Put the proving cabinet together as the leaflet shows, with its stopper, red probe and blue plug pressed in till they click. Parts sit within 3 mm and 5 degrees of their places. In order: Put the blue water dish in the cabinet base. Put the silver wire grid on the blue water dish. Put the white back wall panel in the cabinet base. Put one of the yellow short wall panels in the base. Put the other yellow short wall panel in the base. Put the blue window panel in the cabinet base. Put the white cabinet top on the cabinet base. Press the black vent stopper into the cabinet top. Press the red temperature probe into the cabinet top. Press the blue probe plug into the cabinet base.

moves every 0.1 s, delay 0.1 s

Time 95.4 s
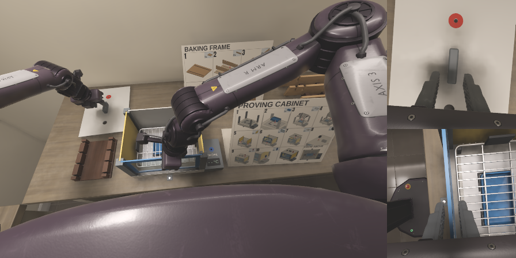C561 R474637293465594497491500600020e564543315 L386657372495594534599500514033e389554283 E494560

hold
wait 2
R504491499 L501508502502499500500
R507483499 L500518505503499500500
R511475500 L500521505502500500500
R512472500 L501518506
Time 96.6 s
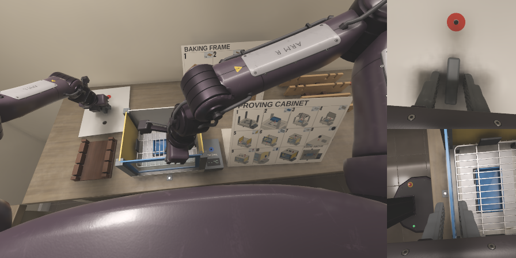C561 R479622293465594497491500600020e572534312 L386669377495593536599500514033e394563287 E494560

R501499498 L501499498501500500467
hold
hold
hold
hold
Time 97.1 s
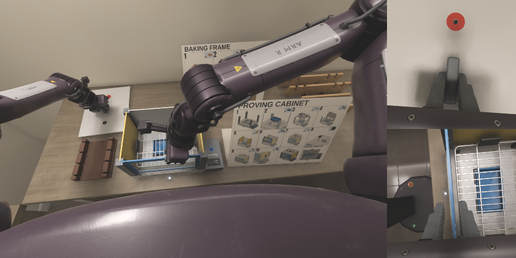C561 R479622293465594497491500600020e572534312 L386669376495593537599499514016e394563287 E494560

hold
R501500499
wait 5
L502498499
hold
hold
R513498501500501500500 L502485499
R527496503500503500503 L502471498
R541494505500505500500e541496485 L505455497500501501500
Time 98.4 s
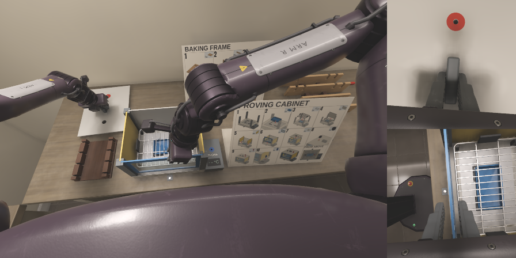C561 R487621294465594498494500600020e579534310 L387662376495593537599500514015e393559285 E494560

R551494506500506499505 L509445494499503501500
R554493507500506499500 L510440493499504501500
R554494508500506499507 L511442491499505500500
R553494509500506499500 L511443492499506500500e495472491
R553494509500506499500 L511444492498506500500e499472494
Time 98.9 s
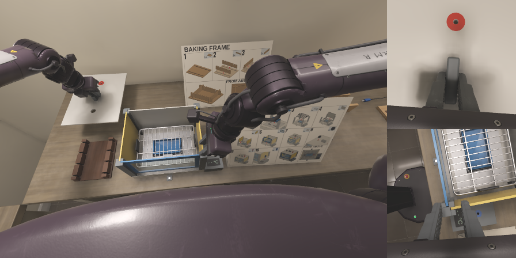C561 R515618299466594502506500600027e608535292 L391632373497594535600501505015e385543278 E494560

R554493509500506499500 L516447490498508501500e500475494
R554493508500507499504 L522451486498511501500e499477491
R555494508500507499500 L528463481497514501500
R555494508500506499500 L532476478497516501500
R554494509500506499500 L534487477497518500500
